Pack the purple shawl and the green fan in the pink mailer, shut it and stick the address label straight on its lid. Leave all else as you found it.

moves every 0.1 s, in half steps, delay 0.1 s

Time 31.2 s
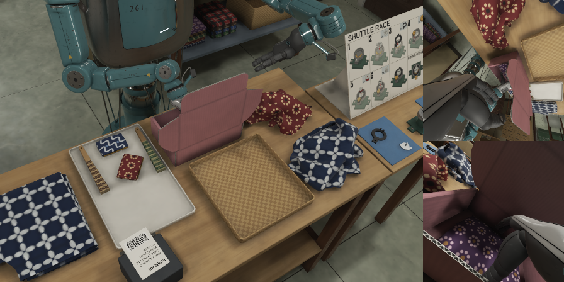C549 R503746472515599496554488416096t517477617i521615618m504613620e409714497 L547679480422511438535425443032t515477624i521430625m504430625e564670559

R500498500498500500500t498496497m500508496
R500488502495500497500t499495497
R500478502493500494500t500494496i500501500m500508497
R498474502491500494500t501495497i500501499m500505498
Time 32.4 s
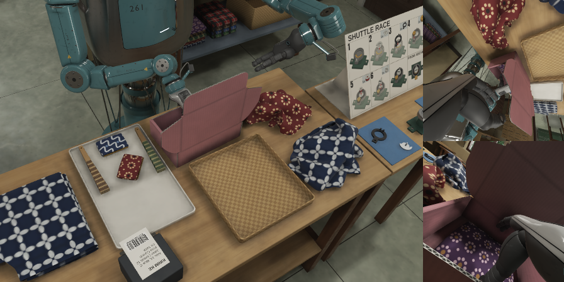C549 R502740472520597488553479418096t515477617i521617617m504618618e408715498 L547679480422511438535425443032t515477624i521430625m504430625e564670559

R493422496500498500500t500511506i500488507m500487506
R487420493500492500500i500488505m500488503e507484469
R481446492498480500500t500507503i500487503m500489501e482484461
R474476488498470502500t500510502i500490501m500488500e455484460
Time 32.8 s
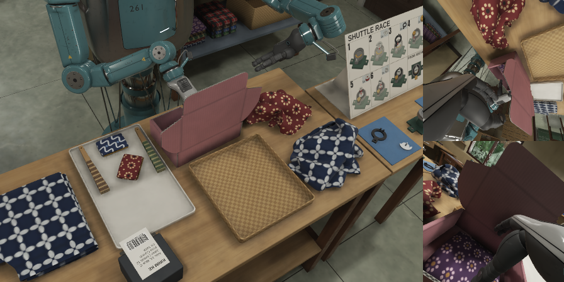C549 R501726471520597489555479419096t515487623i521605624m504604625e410713494 L547679480422511438535425443032t515477624i521430625m504430625e564670559

R470494486498464502500t500510501i500490500m500488500
R468498485498464500500t500510500i500490500m500488500
R466502485498464500500t500510500i500489500m500488500
R464502484498462500500t500511500i500489500m500488500
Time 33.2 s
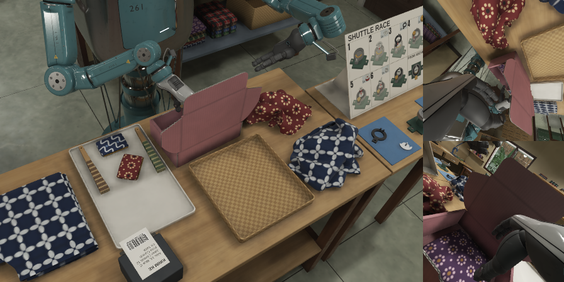C549 R495723469522597492573478435077t515499625i521591626m504589625e398709485 L547679480422511438535425443032t515477624i521430625m504430625e564670559

R466500485498462500500t500511500i500489500m500488500
R466500485498464500500t500510500i500489500m500489500
R466502485498464502500t500510500i500495500m500495500
R466502485498462502500t500510500i500494500m500496500
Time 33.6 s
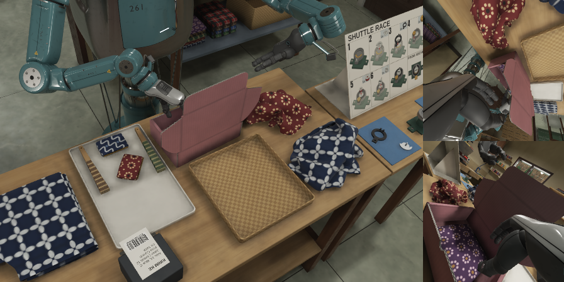C549 R488723465524597497588477458050t515511625i521577626m504575625e385702478 L547679480422511438535425443032t515477624i521430625m504430625e564670559

R466502487498462500500t500500499i500497500
R464502484498464500500t500503499i500493499m500497499
R466500485498464500500t500503500i500499500m500499500
R466500485498464502500t500504500i500498500
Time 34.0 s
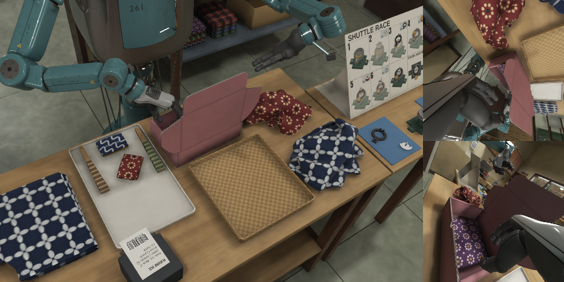C549 R480723462524597501596476484039t515517624i521571626m504571625e374692472 L547679480422511438535425443032t515477624i521430625m504430625e564670559

R466502487498462502500t501507500i500497500m500499500
R468502487498462500500t500499500i500501500m500501500
R472502488498464500500t500501500
R474502488498464502500
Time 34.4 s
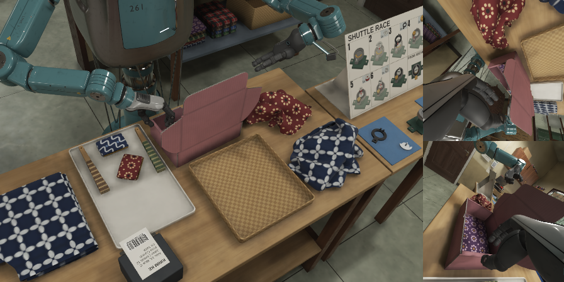C549 R473723459523597505597476511032t515523624i521569625m504570625e369684468 L547679480422511438535425443032t515477624i521430625m504430625e564670559

R476502489498462502500
R476502489498462500500
R476504489498464500500
R474508488498470502500
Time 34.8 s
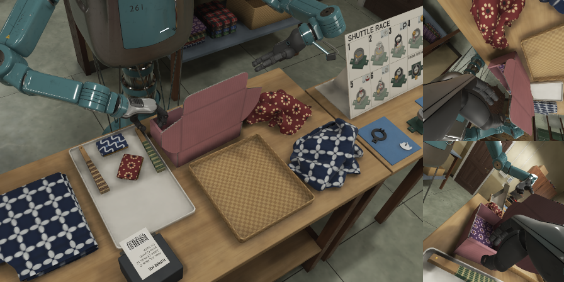C549 R467724457521597510590477537035t515522624i521571626m504572625e371683466 L547679480422511438535425443032t515477624i521430625m504430625e564670559

R476522489498482502500
R479536492500492500500
R488528498
hold
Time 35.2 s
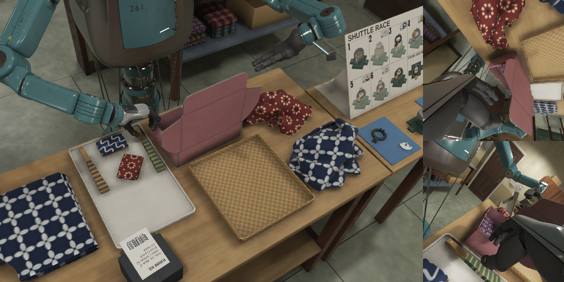C549 R462728455519597512583477551035t515522624i521571626m504572625e372684466 L547679480422511438535425443032t515477624i521430625m504430625e564670559

hold
R500500500
R500504500
R500524498
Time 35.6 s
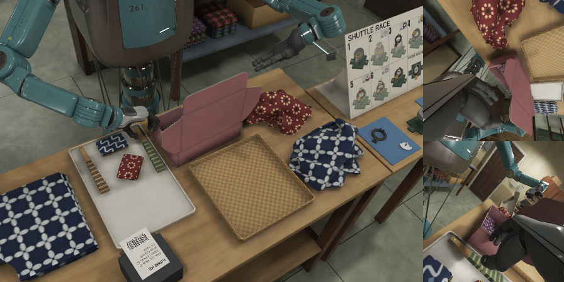C549 R462729455519597512583477551035t515522624i521571626m504572625e372684467 L547679480422511438535425443032t515477624i521430625m504430625e564670559

R500546498
R500554498
R500550498e509512506
R500544500
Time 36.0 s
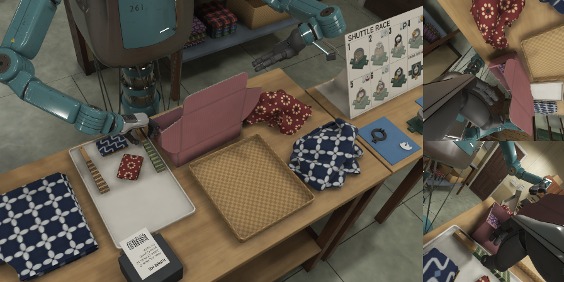C549 R462737454519597512583477551035t515522624i521571626m504572625e373687468 L547679480422511438535425443032t515477624i521430625m504430625e564670559

R500536500
R496526499498500502500
R493512494497500503500
R487506493497500505500
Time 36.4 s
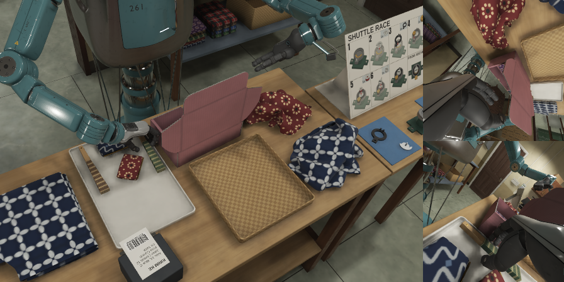C549 R462745454519597512583477551034t515522624i521572625m504571625e375689469 L547679480422511438535425443032t515477624i521430625m504430625e564670559

R486506491496502507500i500498500
R489506494494502509500i500495499
R495506497493500513500
R502504502493500513500
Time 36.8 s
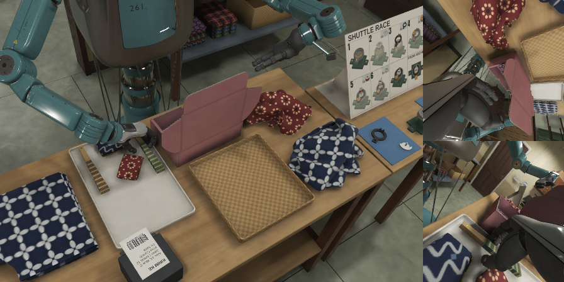C549 R460745453516598509584482550034t515523624i521572626m504572625e374688469 L547679480422511438535425443032t515477624i521430625m504430625e564670559

R507504504493500513500i500499500m500499500
Ri500501500
R503502503497500503500
hold
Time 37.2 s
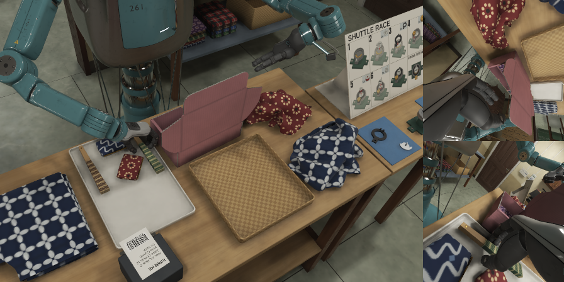C549 R460746453508600505585491551034t515522624i521570625m504571625e376687467 L546679480422511438535425443032t515477624i521430625m504430625e564670559

hold
Rt500502500i500498500m500498500
Rt500504500i500496500m500496500
hold
Rt500504500i500496500m500496500
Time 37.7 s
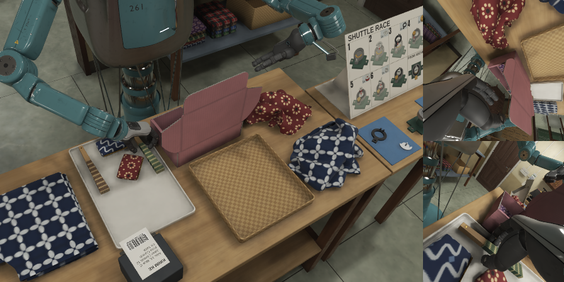C549 R460746453507600504586492551031t515523624i521570625m504569625e376687467 L547679480422511438535425443032t515477624i521430625m504430625e564670559

Rt500504500i500496500m500496500
Rt500504500m500496500
Rt500504500i500496500m500496500
Rt500504500i500496500m500496500
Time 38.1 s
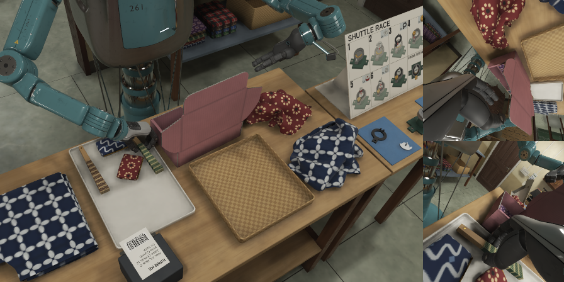C549 R460746453507600504585492551022t515528624i521565625m504564625e376687467 L547679480422511438535425443032t515477624i521430625m504430625e564670559

Rt500504500m500496500
Rt500499500i500496500m500501500
Ri500496500
Ri500496500
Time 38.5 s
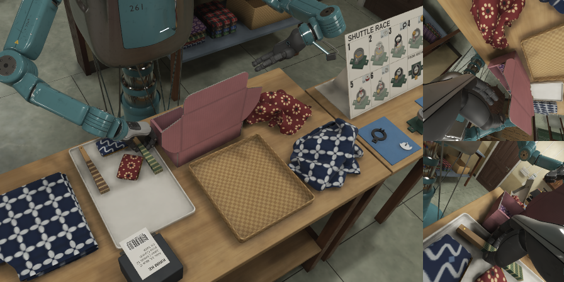C549 R460746453507600504585492551017t515530625i521561625m504562625e376687467 L547679480422511438535425443032t515477624i521430625m504430625e564670559

Rt500501500i500499500
Rt500509498i500497499m500497499
Rt501516495i500493497m500495498
Rt502521494i499489496m500493498
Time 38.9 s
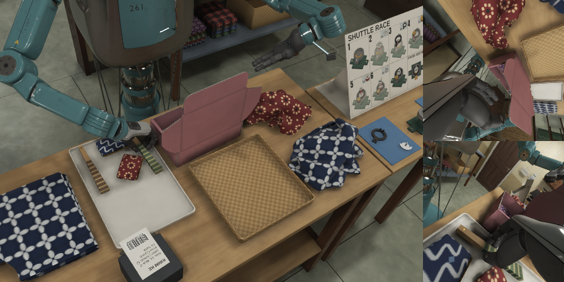C549 R460746453507600504585492551017t515529624i521559625m504563625e376687467 L547679480422511438535425443032t515477624i521430625m504430625e564670559

Rt502518494i499489495m500494498
Ri499488495
hold
hold
